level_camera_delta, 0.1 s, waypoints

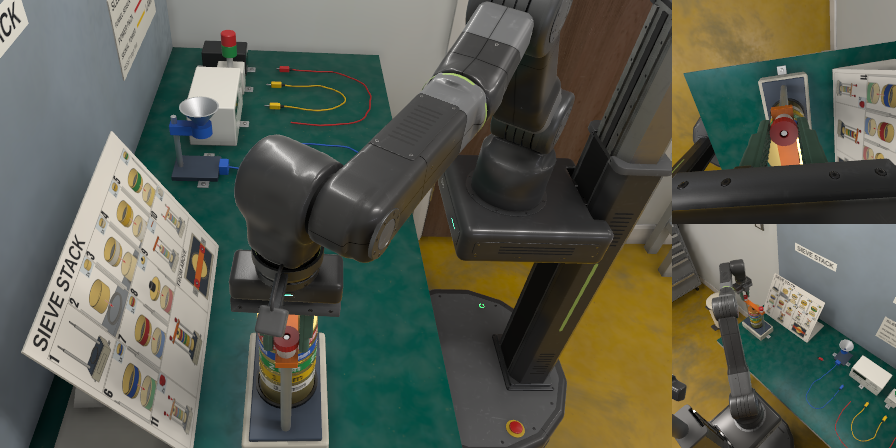R -22 541 388, 0 100 0, -100 0 1, 29. Base. Camera 1602, 4 68 73, 100 -6 0

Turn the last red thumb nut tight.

R500500500500507500472 B500500500
